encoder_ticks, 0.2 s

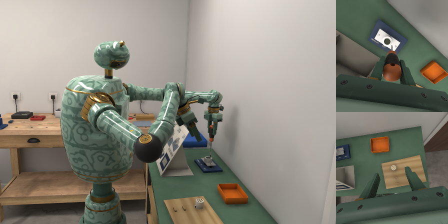R joints 70 47 -45 129 117 -133 -79, 439 -198 353, 47 12 -88, 25 -97 0, 62. L joints 86 30 -78 59 117 -115 99, 593 269 237, 1 2 -100, 54 -84 -1, 33. Torso joints 429. Base. Camera 305 -1270 686, 1 98 -21, 100 -1 4
2839,2584,1534,3520,3377,536,1152,62,3027,2394,1162,2723,3384,737,3173,33,429,0,0,2048

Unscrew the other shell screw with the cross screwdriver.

2839,2584,1534,3520,3377,536,1152,62,3005,2400,1208,2724,3371,705,2881,0,430,0,0,2048
